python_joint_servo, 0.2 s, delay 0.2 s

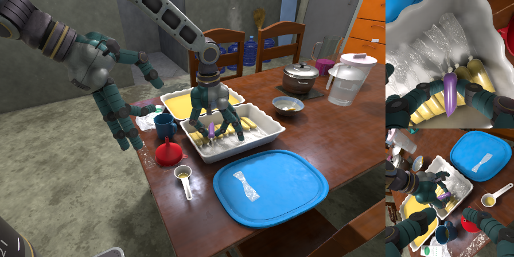R joints -38 47 18 124 -102 61 -84, 584 208 329, 73 -3 -68, -54 -63 -55, 54, tips 0 -43 232, 37 164 207, 0 40 235, -37 164 207. L joints 13 63 6 72 -35 43 -16, 834 268 56, 6 -3 -100, -86 51 -7, 22, tips 0 27 231, 37 -125 231, 0 -22 233, -37 -125 233. Torso joints 161. Camera 462 -353 619, 33 73 -60, 90 -43 -3
right.servo_j([-0.656, 0.816, 0.317, 2.166, -1.780, 1.058, -1.461])
right.gripper.move(0.054)
right.move_thumb(0.000, -0.043, 0.232)
right.move_index(0.037, 0.164, 0.207)
right.move_middle(0.000, 0.040, 0.235)
right.move_ring(-0.037, 0.164, 0.207)
left.servo_j([0.220, 1.096, 0.111, 1.264, -0.606, 0.753, -0.281])
left.gripper.move(0.022)
left.move_thumb(0.000, 0.027, 0.231)
left.move_index(0.037, -0.125, 0.231)
left.move_middle(0.000, -0.022, 0.233)
left.move_ring(-0.037, -0.125, 0.233)
torso.move(0.161)

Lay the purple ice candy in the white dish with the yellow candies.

left.servo_j([0.228, 1.111, 0.117, 1.257, -0.618, 0.746, -0.277])
left.gripper.move(0.007)
left.move_thumb(0.000, 0.011, 0.225)
left.move_index(0.037, -0.125, 0.232)
left.move_middle(0.000, 0.001, 0.224)
